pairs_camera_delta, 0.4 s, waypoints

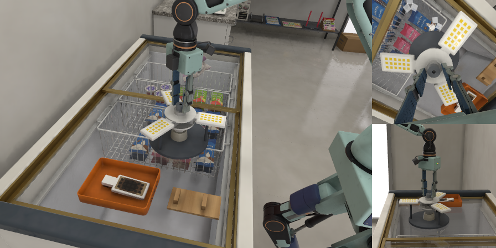R -16 -69 810, -7 78 62, 62 52 -58, 42. Base. Camera 605, 6 -78 -62

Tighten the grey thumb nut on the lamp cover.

position x=+0 y=+0 z=+0 rotation rx=+3.4 ry=-39.1 rz=-31.1 | base forward=+0 left=+0 turn_left=+0.0
